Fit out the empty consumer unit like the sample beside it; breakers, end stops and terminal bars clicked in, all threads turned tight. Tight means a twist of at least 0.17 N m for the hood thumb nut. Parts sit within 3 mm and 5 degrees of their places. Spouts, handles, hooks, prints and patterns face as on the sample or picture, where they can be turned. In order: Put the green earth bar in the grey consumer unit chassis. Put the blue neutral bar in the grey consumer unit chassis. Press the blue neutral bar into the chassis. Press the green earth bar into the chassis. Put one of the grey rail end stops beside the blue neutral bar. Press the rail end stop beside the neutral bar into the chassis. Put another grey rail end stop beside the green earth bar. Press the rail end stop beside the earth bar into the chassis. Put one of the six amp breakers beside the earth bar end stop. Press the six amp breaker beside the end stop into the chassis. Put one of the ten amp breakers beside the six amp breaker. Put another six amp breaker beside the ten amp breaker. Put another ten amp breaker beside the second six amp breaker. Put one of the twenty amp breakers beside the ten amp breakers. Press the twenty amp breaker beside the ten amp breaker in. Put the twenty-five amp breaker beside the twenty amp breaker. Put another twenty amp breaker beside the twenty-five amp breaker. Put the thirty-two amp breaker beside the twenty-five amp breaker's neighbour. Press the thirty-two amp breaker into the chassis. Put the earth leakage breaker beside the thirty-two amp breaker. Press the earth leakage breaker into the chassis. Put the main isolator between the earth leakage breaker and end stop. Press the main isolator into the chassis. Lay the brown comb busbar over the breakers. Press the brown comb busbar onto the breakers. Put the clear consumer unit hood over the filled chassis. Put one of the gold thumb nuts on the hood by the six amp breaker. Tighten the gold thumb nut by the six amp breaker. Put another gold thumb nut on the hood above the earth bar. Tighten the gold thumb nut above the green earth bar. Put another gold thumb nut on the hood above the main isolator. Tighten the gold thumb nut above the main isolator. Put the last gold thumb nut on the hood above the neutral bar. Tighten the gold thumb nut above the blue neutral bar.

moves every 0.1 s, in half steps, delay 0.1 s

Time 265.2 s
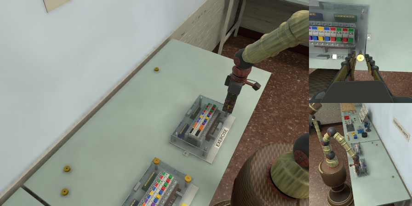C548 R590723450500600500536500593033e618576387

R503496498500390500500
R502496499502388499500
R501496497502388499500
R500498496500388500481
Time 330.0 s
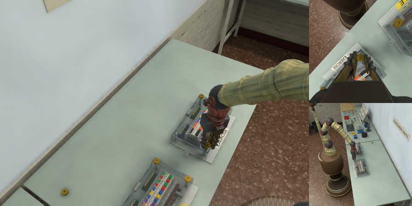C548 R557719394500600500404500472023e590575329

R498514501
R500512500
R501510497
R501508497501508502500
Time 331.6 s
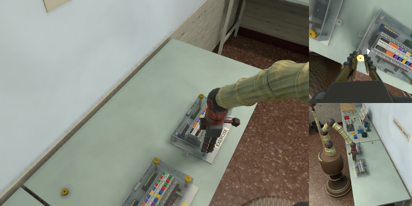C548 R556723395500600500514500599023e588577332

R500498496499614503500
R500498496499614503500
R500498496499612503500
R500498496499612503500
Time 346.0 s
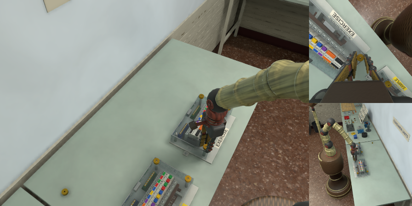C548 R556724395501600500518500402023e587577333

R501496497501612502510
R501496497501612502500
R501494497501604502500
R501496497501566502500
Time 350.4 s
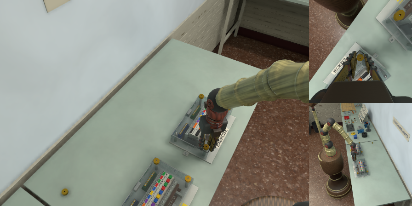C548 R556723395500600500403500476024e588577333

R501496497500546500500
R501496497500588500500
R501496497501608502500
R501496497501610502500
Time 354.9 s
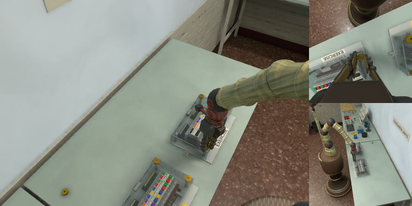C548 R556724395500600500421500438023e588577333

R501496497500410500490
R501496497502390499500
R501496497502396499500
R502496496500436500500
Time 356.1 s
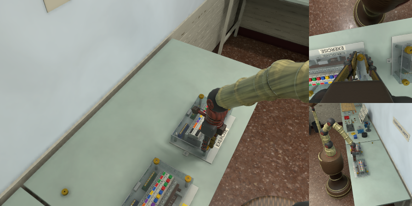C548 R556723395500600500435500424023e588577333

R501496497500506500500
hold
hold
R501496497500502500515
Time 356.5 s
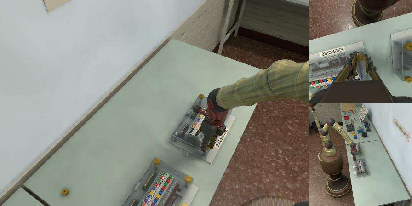C548 R556723395500600500431500428023e588577333

hold
hold
hold
hold
hold
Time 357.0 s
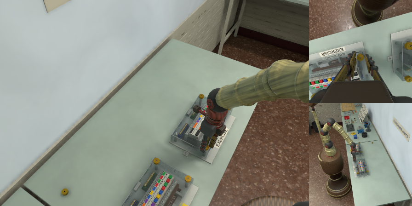C548 R556723395500600500430500428035e588577333

hold
hold
R501480497
R498460497
R482442492500498500500
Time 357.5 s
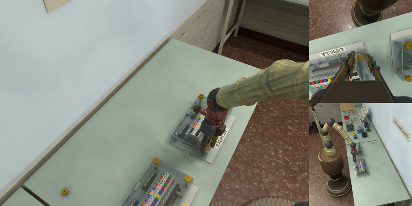C548 R556722395500600500430500428038e588576332

R463438484500492500505
R451456482500466500500
R440482480500438500500
R416496475500420500500
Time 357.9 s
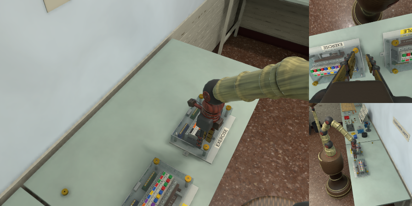C548 R549711393500600500439500421038e589573325

R391498468500414500500
R379498464498410501500
R376496461498406501500
R375496459499404503500
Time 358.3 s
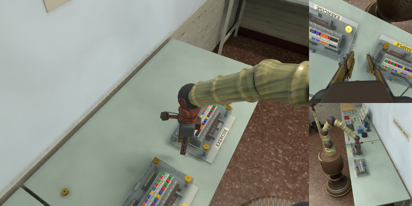C548 R527711387501600500496500400043e580575327

R376496458499404503500
R376498461499406503500
R374498462499406503500
R374498462498406501500
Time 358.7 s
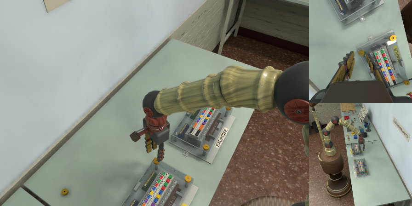C548 R500711379501600500562500422043e567578329

R374498462499404503500
R374498462499404503500
R376496461499406503500
R376498461499406503500
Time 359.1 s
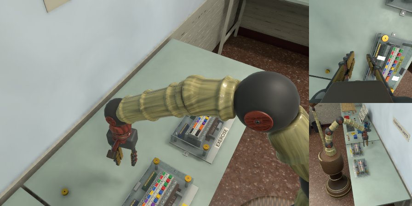C548 R473711371501600500598499481043e551585329

R375498464501406502500
R375498464501406502500
R378498465499406503500
R383498466499410503500
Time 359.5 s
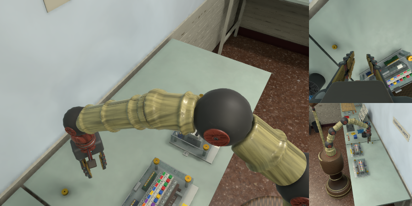C548 R446711363501600500587499549043e533596329

R395498471499418503500
R422500478499428503500
R447504484499440503500
R462518490499462503500
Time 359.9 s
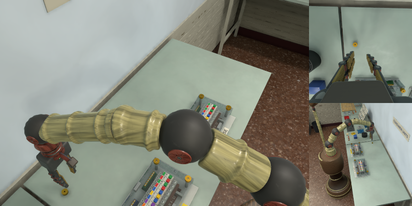C548 R423711356501600500542499591043e519609327

R465534492499484503500
R478554494501496502500
R492562498
R503562501
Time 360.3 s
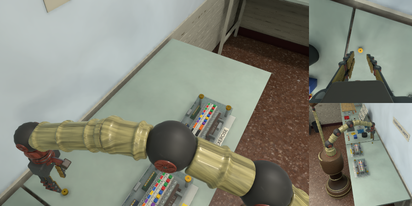C548 R415719354501600500525500597043e512618327

R504554502
R504538502
R503522501
R503506501
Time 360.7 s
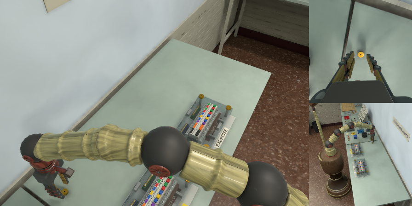C548 R415731354501600500526500597043e510623328

hold
hold
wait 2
R504496502
R505496504
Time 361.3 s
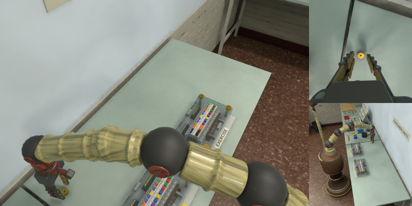C548 R415732354500600500526500597043e509623328

hold
hold
hold
R504512500
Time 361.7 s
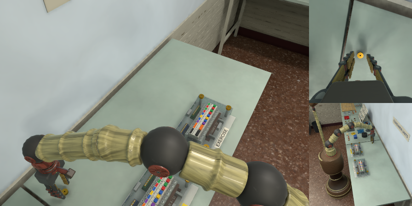C548 R415732355500600500526500597043e510623328

R505526501500500500471
R505530501
R503522501
R504512500
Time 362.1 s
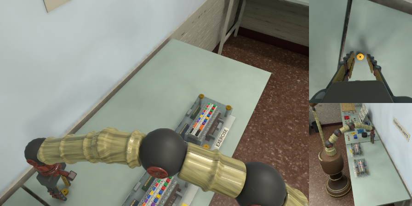C548 R415737355500600500526500597042e509625328

hold
hold
hold
hold
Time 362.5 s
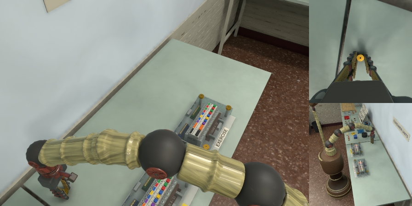C548 R415739354500600500526500597023e508626328

hold
R503478501
R503456501
R501424502
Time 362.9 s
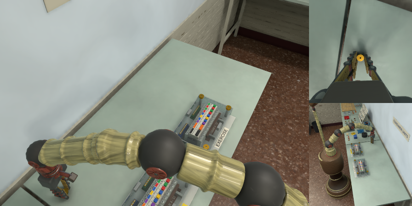C548 R415738355500600500526500597022e509626328

R506404503
R520402511498496501500
R539420519500488500500
R560450532499468498500
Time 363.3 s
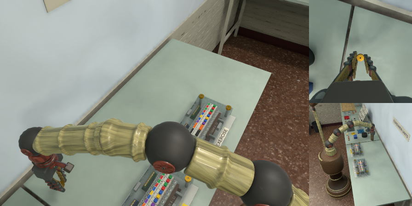C548 R417721355500600500525500597022e513616328

R581478543499448498500
R599496556499438498500
R611496560502434499500
R618494561502432499500
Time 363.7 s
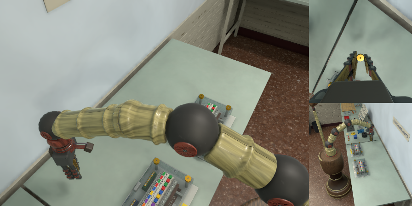C548 R433715364499600499491500600022e525604331

R619494562502432499500
R618496563501432497500
R618498563502432496500
R617498562502432496500
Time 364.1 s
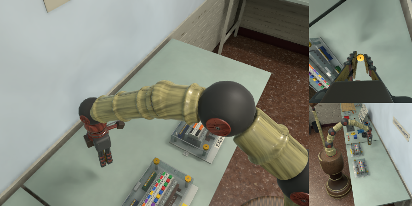C548 R458714377499600500444500583022e540594335

R617496562501432497500
R618496563501432497500
R618496563502434499500
R617498562502434499500
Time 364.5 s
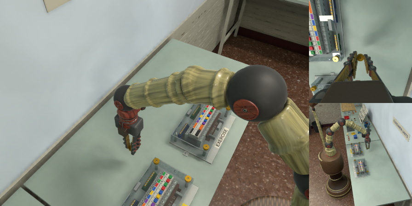C548 R483714391499600499411500545022e554587339

R617496562502432499500
R616496560502432496500
R609496557502436496500
R587498547502440496500
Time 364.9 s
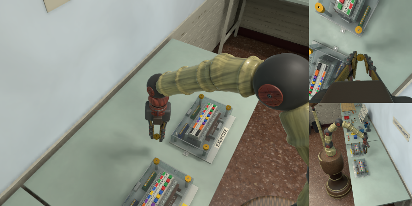C548 R508714404499600499400499497022e566583342

R564500535501448497500
R550508526502466499500
R543514522502484499500
R528516512
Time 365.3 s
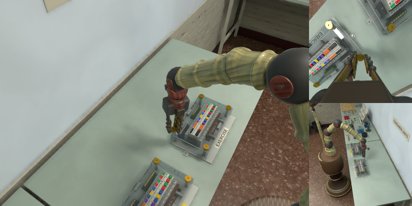C548 R523716412500600499408499462022e572583345

R511512503
R502506499
hold
hold
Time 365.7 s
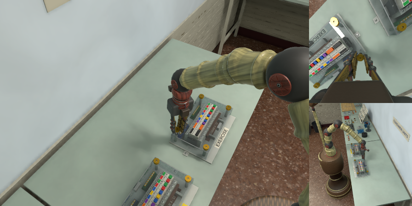C548 R527719414500600500409500459022e573584347

R502496496
hold
hold
R500496496
R499496494
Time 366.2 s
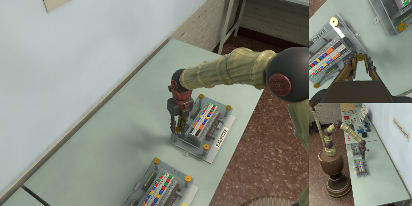C548 R527719414500600500409500460022e573584347

hold
hold
hold
R501506497
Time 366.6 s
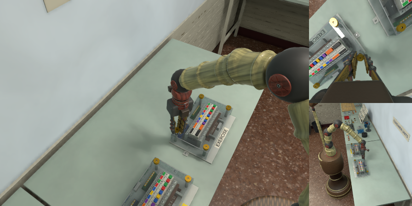C548 R526719414500600500409500460022e573584346

R501516497
R501518497
R500514500501508502500
R501508497500546500500
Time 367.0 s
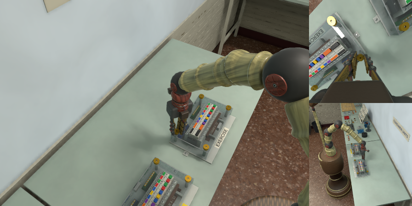C548 R526722414500600500408500460022e572585348

R502500496500588500500
R502496496501608502500
R502496496500612500500
R501496497498612501500
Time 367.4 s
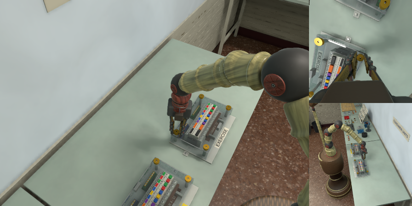C548 R526723414500600500403500523022e571586348

R500496496499612503500
R500496496498612501500
R500496496498612501500
R500496496501612502500
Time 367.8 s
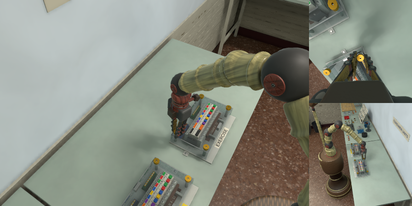C548 R527723414500600500452500588022e571586348

R500496496501612502500
R500496496499612503500
R500496496499610503500
R500496496499610503500
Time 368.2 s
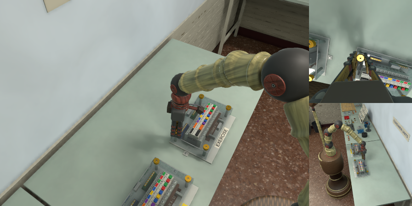C548 R527723414500600500532500595022e571586348

R500496496499612503500
R501496497499612503500
R501496497499612503500
R501496497499612503500
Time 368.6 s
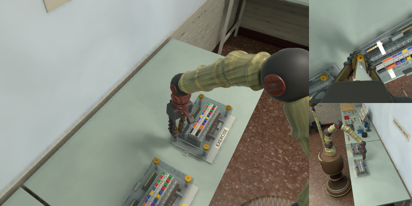C548 R527723414501600500592499540022e571586348

R501496497499612503500
R501496497499612503500
R501496497499612503500
R501494497501612502500
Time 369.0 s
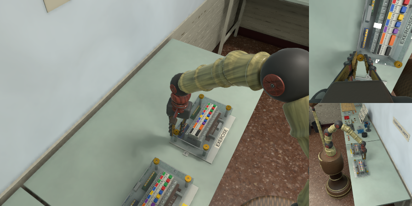C548 R527723414501600500591499459022e571586348

R501494497501612502500
R501494497501612502500
R501494497501612502507
R501494497501612502500
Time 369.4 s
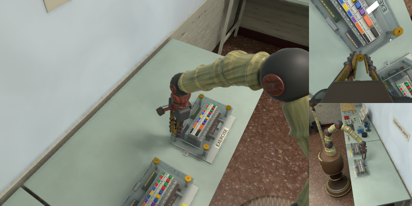C548 R526724414501600499531499405022e571586349

R501494497501612502500
R501494497501612502500
R501494497501604502500
R501494497500566500500
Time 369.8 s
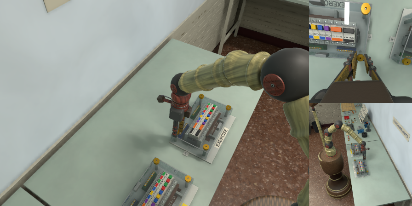C548 R526724414500600500451500413023e571586349

R501494497500524500500
hold
hold
R501494497500498500510
R501494497500496500500
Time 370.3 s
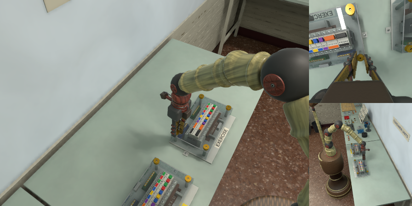C548 R526724414500600500435500424023e571586348

R501494497500494500500
R501494497502486499500
R501494497502450499500
R502496496500412500500
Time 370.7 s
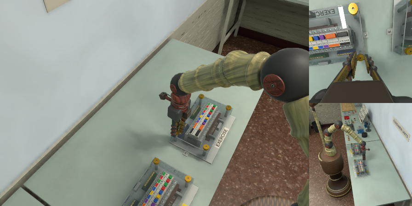C548 R526723414500600500443500418030e571586348

R502498496500392500500
R503498498500390500500
R501498497500390500500
R501496497502388499500
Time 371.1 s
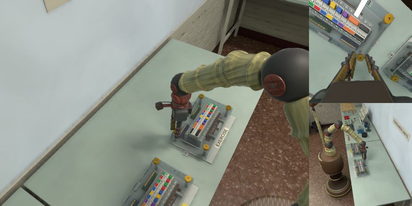C548 R526723414500600500517500402033e571586348

R501496497502388499500
R502496496500388500500
R503498498499390498500
R502496499502390499500
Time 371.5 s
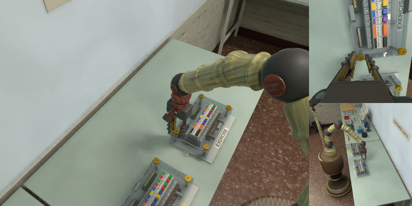C548 R526723414500600500585500447033e571586348

R501496497502388499500
R501496497500388500500
R501498497500390500500
R501496497502390499500
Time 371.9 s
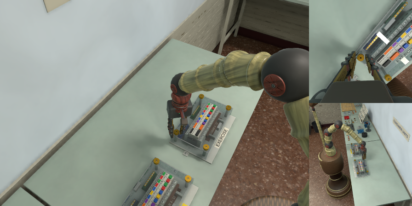C548 R526723414500600500596500526033e571586348

R502496496502388499500
R502496496502388499500
R502498499502390499500
R501496497499390498500
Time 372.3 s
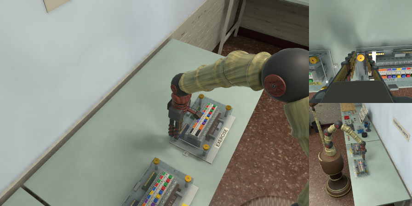C548 R526723414500600500546500589033e571586348

R501496497499390498500
R501496497502388499500
R501496497503388501500
R501496497500390500500
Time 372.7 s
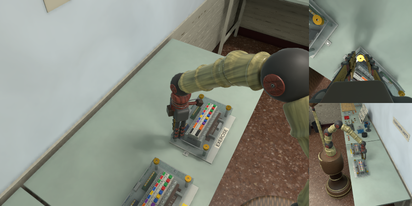C548 R526723414500600500465500594033e571586348

R502496499500390500500
R502498499502388499500
R502496496502388499500
R501496495502390499487
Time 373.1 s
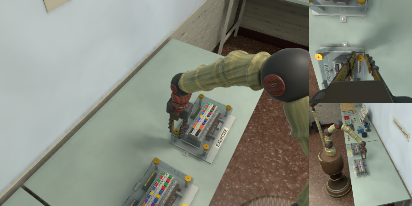C548 R526723414500600500408500538033e571586348

R501496497500390500500
R501496497500396500500
R502496499500436500500
R502496499500488500500
